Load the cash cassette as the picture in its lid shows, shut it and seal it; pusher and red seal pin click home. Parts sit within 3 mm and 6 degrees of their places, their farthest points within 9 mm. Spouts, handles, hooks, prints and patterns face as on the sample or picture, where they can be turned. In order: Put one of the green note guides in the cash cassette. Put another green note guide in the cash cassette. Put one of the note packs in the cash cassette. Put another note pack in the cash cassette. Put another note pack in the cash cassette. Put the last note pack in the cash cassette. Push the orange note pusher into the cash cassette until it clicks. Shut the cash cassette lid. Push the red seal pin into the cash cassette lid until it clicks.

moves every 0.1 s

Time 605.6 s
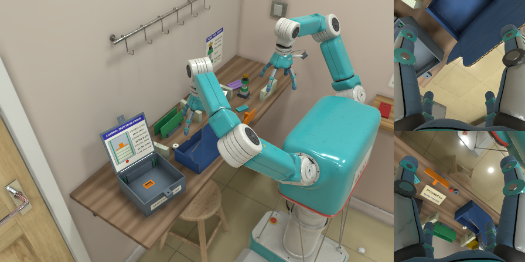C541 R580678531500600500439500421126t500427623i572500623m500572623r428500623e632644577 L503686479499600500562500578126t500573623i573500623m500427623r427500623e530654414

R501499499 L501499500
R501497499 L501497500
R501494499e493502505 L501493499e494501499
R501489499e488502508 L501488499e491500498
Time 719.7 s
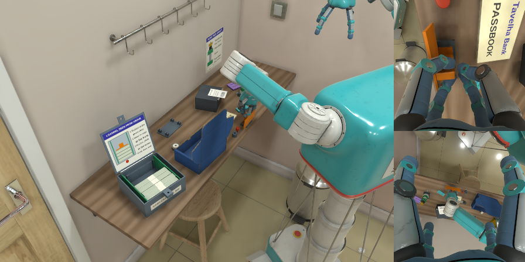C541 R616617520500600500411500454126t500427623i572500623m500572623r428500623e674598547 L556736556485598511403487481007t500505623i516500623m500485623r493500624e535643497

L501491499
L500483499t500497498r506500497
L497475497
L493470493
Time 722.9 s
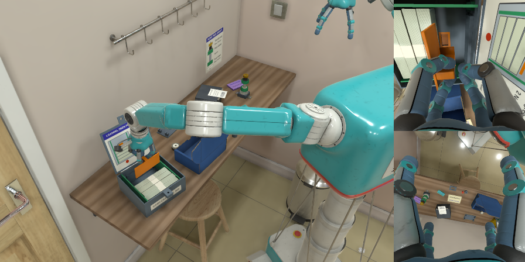C541 R616617520500600500411500454126t500427623i572500623m500572623r428500623e674598547 L450714464493599509400493504008t500507621i517500623m500485623r492500622e505632416

hold
hold
hold
hold
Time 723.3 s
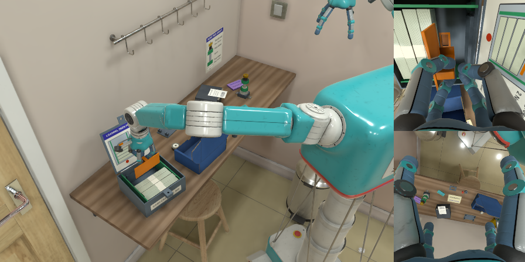C541 R616617520500600500411500454126t500427623i572500623m500572623r428500623e674598547 L450714464493599508400492504008t500507621i517500623m500485623r492500622e505632416

hold
hold
hold
hold
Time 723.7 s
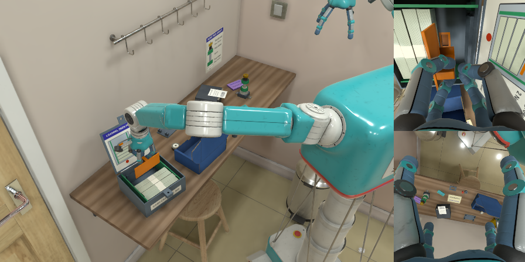C541 R616617520500600500411500454126t500427623i572500623m500572623r428500623e674598547 L450714464493599508400492504008t500507621i517500623m500485623r492500622e505632416

hold
hold
hold
hold
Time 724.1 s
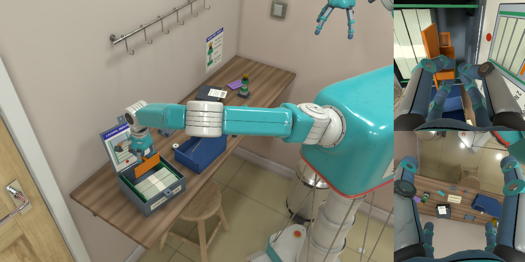C541 R616617520500600500411500454126t500427623i572500623m500572623r428500623e674598547 L450714464493599508400492504008t500507621i517500623m500485623r492500622e505632416

hold
hold
hold
hold
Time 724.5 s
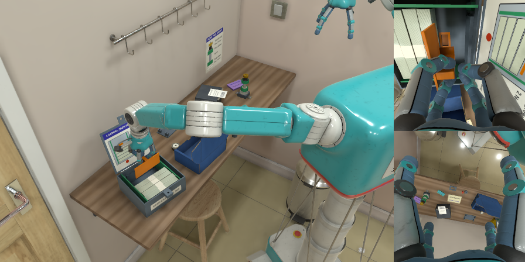C541 R616617520500600500411500454126t500427623i572500623m500572623r428500623e674598547 L450714464493599508400492504008t500507621i517500623m500485623r492500622e505632416

hold
hold
hold
hold
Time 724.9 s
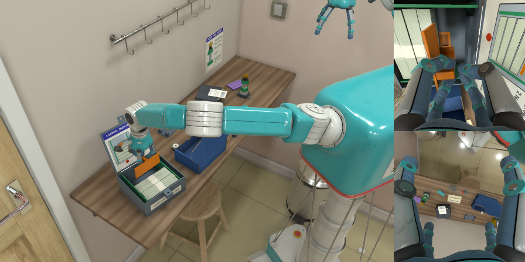C541 R616617520500600500411500454126t500427623i572500623m500572623r428500623e674598547 L450714464493599508400492504008t500507621i517500623m500485623r492500622e505632416

hold
hold
Lr502500499
hold
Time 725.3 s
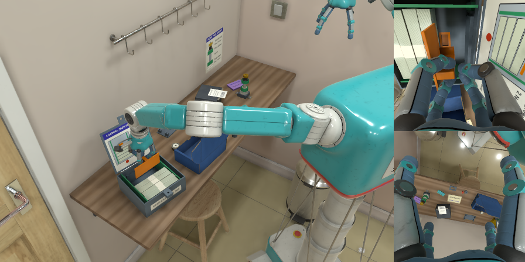C541 R616617520500600500411500454126t500427623i572500623m500572623r428500623e674598547 L450714464493599508400492504008t500507621i517500623m500485623r492500622e505632416

hold
hold
hold
hold
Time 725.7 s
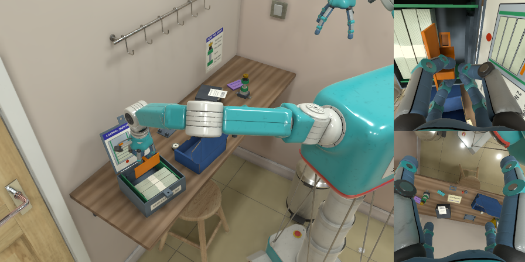C541 R616617520500600500411500454126t500427623i572500623m500572623r428500623e674598547 L450714464493599508400492504008t500507621i517500623m500485623r492500622e505632416

hold
hold
hold
hold
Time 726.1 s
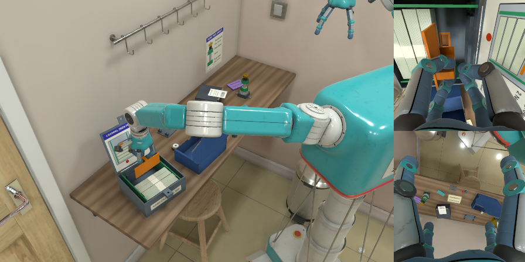C541 R616617520500600500411500454126t500427623i572500623m500572623r428500623e674598547 L450714464493599508400492504008t500507621i517500623m500485623r492500622e505632416

hold
hold
hold
hold
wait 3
